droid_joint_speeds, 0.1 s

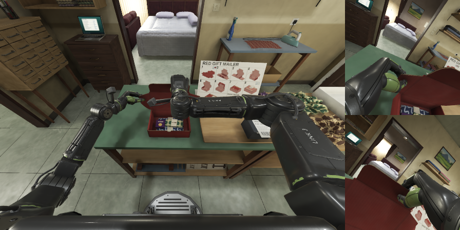R joints 82 22 -93 109 0 -88 92, 582 -13 1060, 69 -1 -73, 73 0 69, 0, tips 16 39 124, 24 53 125, 8 52 125, -10 41 57, -22 41 52. L joints 24 33 -18 100 49 -41 64, 596 169 974, 34 -83 -43, -93 -37 -1, 0, tips 14 -40 124, 23 -51 124, 7 -54 125, -10 -42 57, -22 -42 51. Torso joints 436. Base. Head 0 49. Camera 101 1 1403, 66 0 -75, 0 -100 0

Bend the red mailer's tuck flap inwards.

[-0.19, -0.04, -0.37, 0.03, -0.93, -0.22, 0.35, 1.00, 0.000, 0.000, 0.000, 0.000, 0.000, 0.000, 0.000, 0.000, 0.000, -0.009, 0.014, -0.011, -0.006, 0.017, -0.016, 0.00, -0.01, -0.01, -0.02, 0.00, 0.01, -0.01, 1.00, 0.000, 0.000, 0.000, 0.000, 0.000, 0.000, 0.000, 0.000, 0.000, 0.000, 0.000, 0.000, 0.000, 0.000, 0.000, 0.004, 0.000, 0.000, 0.00, 0.00, 0.00]
